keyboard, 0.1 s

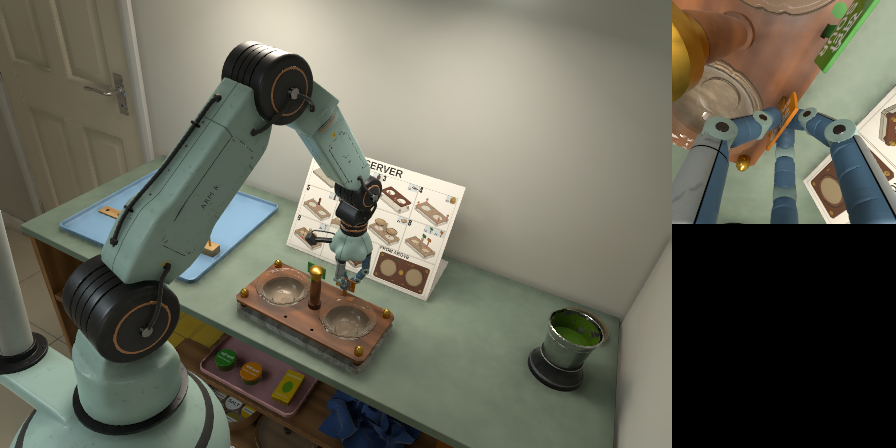R 81 742 853, 0 100 0, 51 0 86, 2, tips 0 -11 147, 7 5 147, -6 4 147. Base. Camera 831, 4 56 83, 100 -7 0

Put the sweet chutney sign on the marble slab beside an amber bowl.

> z7 thumb 0 -3 0 index 2 0 0 middle -2 0 0
